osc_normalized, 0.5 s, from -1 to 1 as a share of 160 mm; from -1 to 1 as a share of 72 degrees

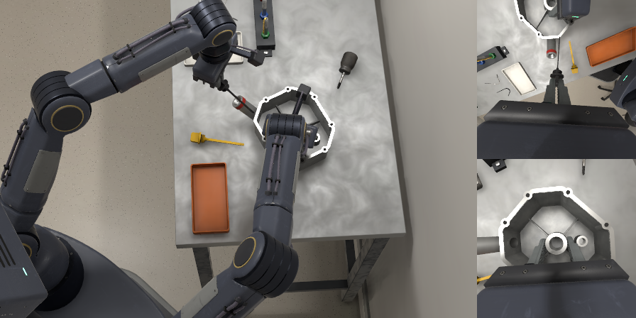R 654 -58 830, 38 18 -91, 42 -91 0, 41. L 580 99 985, 0 0 -100, -96 -28 0, 4. Camera 44 -463 2459, 27 26 -93, 67 -74 -1

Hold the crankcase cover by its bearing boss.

[-0.026, -0.110, 0.001, 0.000, 0.000, 0.000, 0.52, -0.113, 0.135, 0.052, 0.000, 0.001, 0.090, 0.99]
